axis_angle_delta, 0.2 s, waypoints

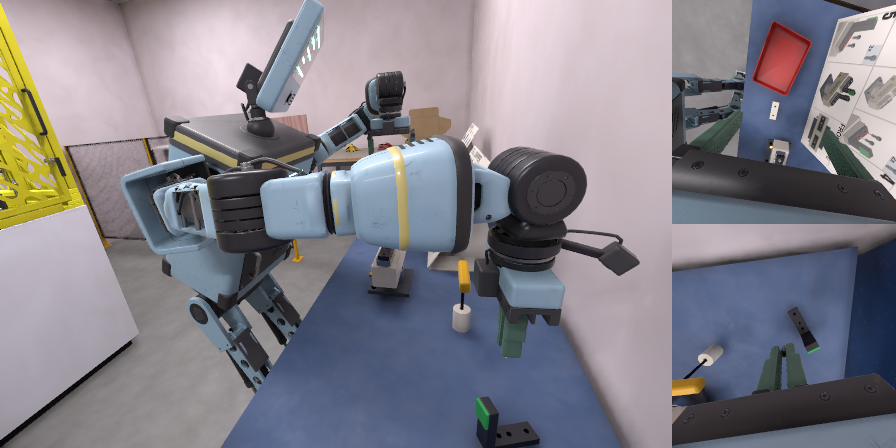R 656 -320 130, 0 0 -100, 18 -98 -1, 8. L 383 253 272, 0 -1 -100, 100 6 0, 110. Base. Camera 595 -678 430, -39 85 -35, 92 38 -10

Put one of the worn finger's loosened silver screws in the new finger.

right position: 2.0 -1.9 -1.5; rotation: -0.03 -0.04 1.00 12.5; gripper: 0.0
left position: 0.0 0.0 0.0
